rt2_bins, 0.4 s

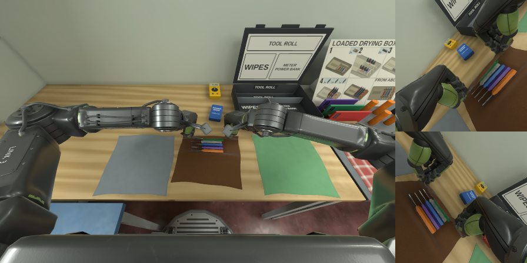R 431 -123 59, 2 1 -100, 93 37 3, 0, tips 15 38 125, 21 48 125, 5 46 125, -13 47 122, -27 49 109. L 435 28 58, 2 -1 -100, -94 34 -2, 0, tips 14 -35 123, 21 -46 124, 5 -44 123, -12 -47 122, -27 -49 109. Base. Head 0 52. Camera 97 -1 504, 61 0 -79, 0 -100 0

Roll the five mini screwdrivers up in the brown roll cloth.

0 120 128 129 128 128 128 254 128 128 128 128 128 128 128 128 128 128 128 128 128 128 128 120 128 129 128 128 128 255 128 128 128 128 128 128 128 128 128 128 128 128 128 128 128 128 128 128 128 128
